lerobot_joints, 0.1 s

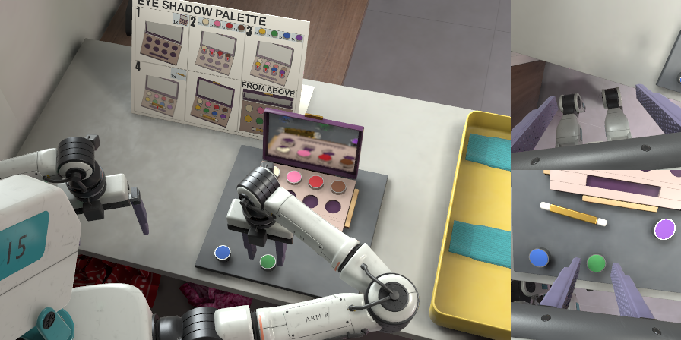R joints -25 89 35 132 -84 98 -113, 303 -370 54, 1 0 -100, -43 -90 0, 50. L joints 104 2 -81 90 -76 99 -89, 367 -66 137, 0 0 -100, 0 -100 0, 128. Torso joints 265. Base. Camera -409 -333 1404, 57 -3 -82, -14 -99 -7
{"right_j1.pos": -25.3, "right_j2.pos": 88.8, "right_j3.pos": 35.4, "right_j4.pos": 131.7, "right_j5.pos": -84.4, "right_j6.pos": 98.2, "right_j7.pos": -112.9, "right_grip.pos": 39, "left_j1.pos": 103.6, "left_j2.pos": 1.6, "left_j3.pos": -81.4, "left_j4.pos": 90.1, "left_j5.pos": -76.2, "left_j6.pos": 98.7, "left_j7.pos": -89.3, "left_grip.pos": 100, "t1.pos": 265.0, "forward.pos": 0.0, "left.pos": 0.0, "turn_left.pos": 0.0}

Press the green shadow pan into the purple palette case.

{"right_j1.pos": -25.6, "right_j2.pos": 88.6, "right_j3.pos": 35.0, "right_j4.pos": 131.7, "right_j5.pos": -84.9, "right_j6.pos": 97.9, "right_j7.pos": -113.1, "right_grip.pos": 39, "left_j1.pos": 103.6, "left_j2.pos": 1.5, "left_j3.pos": -81.4, "left_j4.pos": 90.1, "left_j5.pos": -76.2, "left_j6.pos": 98.7, "left_j7.pos": -89.3, "left_grip.pos": 100, "t1.pos": 265.0, "forward.pos": 0.1, "left.pos": 0.0, "turn_left.pos": 0.0}
